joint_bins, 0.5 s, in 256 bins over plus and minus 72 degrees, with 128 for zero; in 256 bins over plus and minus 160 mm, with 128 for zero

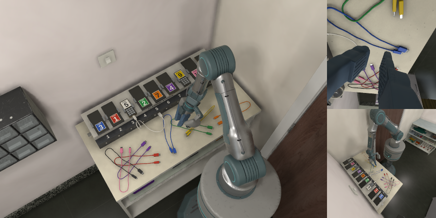R joints 13 46 123 -125 -28 35, 451 0 937, -1 40 -92, -98 16 8, 20. Torso joints 346. Base. Camera -120 429 2403, 42 -24 -88, -55 -84 -3

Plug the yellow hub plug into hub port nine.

126 140 127 123 146 94 57 128 128 128 128
